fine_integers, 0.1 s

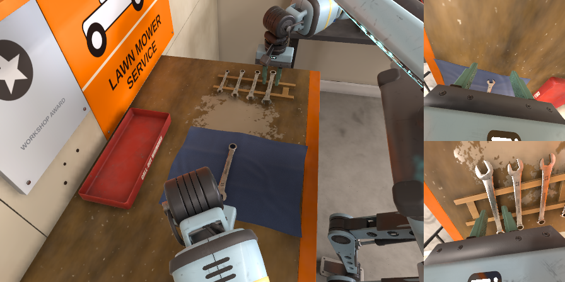R 470 -366 891, 1 0 -100, 100 0 1, 32. L 519 217 945, 0 -18 -98, 100 1 0, 72. Base. Camera 420 443 1518, 21 -61 -76, -96 -27 -5
47038,-36597,89146,22151,22206,91,3183,51945,21653,94518,21131,21386,-1922,7200,0,0,0

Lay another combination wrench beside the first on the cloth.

47075,-36558,87546,22187,22149,98,3183,51938,21654,94518,21129,21386,-1924,7200,0,-13,-1
